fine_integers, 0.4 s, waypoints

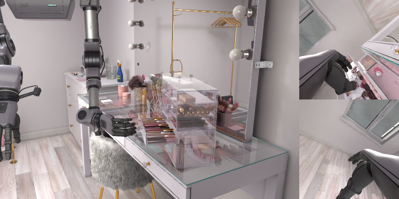R 623 2 984, 0 0 -100, 100 0 0, 96, tips 15 -12 123, 26 105 124, 5 106 125, -16 106 122, -40 102 103. L 364 388 929, 0 100 0, -100 0 10, 37, tips 15 -21 124, 23 -72 125, 5 -73 125, -13 -69 122, -33 -69 110. Base. Camera 1385 290 1303, -96 16 -24, 17 99 0
62284,241,98362,22215,22210,0,9600,1503,-1203,12307,2592,10541,12444,500,10632,12533,-1610,10617,12175,-3972,10201,10319,36410,38756,92856,-11593,12831,12764,3676,1474,-2072,12398,2275,-7227,12536,500,-7269,12545,-1273,-6894,12190,-3261,-6872,10953,0,0,0

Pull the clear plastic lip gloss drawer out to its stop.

62279,227,98365,22215,22210,2,9600,1499,-1201,12307,2592,10539,12445,500,10631,12533,-1610,10615,12175,-3972,10200,10320,36397,33909,95492,-11588,12824,12773,5755,1474,-1072,12397,2415,-8332,12505,500,-8369,12545,-1412,-8329,12191,-3561,-8271,10953,-10,18,4
